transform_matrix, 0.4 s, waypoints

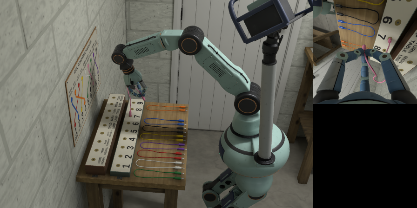R 482 -126 172, -36 -11 -93, 88 -37 -30, 1, tips 0 -11 147, 6 5 146, -6 3 146. Base. Camera 269 1469 1239, 7 -82 -57, -100 -9 2
matrix: 0.310 0.880 -0.359 0.482 0.922 -0.370 -0.114 -0.126 -0.233 -0.296 -0.926 0.172; gripper: 0.001; thumb: 0.000 -0.011 0.147; index: 0.006 0.005 0.146; middle: -0.006 0.003 0.146
base: 0.000 0.000 0.000

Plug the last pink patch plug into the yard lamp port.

matrix: 0.656 0.748 -0.100 0.608 0.748 -0.662 -0.049 -0.070 -0.103 -0.043 -0.994 0.174; gripper: 0.000; thumb: 0.000 -0.001 0.142; index: 0.004 -0.003 0.143; middle: -0.005 0.000 0.145
